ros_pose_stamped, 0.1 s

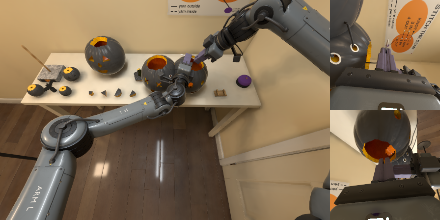R 640 -271 225, 38 37 -85, -84 52 -14, 4. L 660 -229 227, 86 -51 2, -7 -8 99, 2. Base. Camera 222 -15 632, 45 -11 -89, -24 -97 0
right_pose: {position: {x: 0.6402, y: -0.2709, z: 0.2250}, orientation: {x: -0.485, y: 0.830, z: 0.068, w: 0.266}}
right_gripper: {position: 0.0039}
left_pose: {position: {x: 0.6605, y: -0.2287, z: 0.2269}, orientation: {x: 0.625, y: 0.315, z: 0.387, w: 0.601}}
left_gripper: {position: 0.0023}
base: {forward: 0.0000, left: 0.0000, turn_left: 0.000}

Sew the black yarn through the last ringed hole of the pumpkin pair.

right_pose: {position: {x: 0.6402, y: -0.2710, z: 0.2251}, orientation: {x: -0.485, y: 0.830, z: 0.068, w: 0.266}}
right_gripper: {position: 0.0003}
left_pose: {position: {x: 0.6605, y: -0.2286, z: 0.2271}, orientation: {x: 0.625, y: 0.315, z: 0.387, w: 0.601}}
left_gripper: {position: 0.0133}
base: {forward: 0.0000, left: 0.0001, turn_left: 0.000}
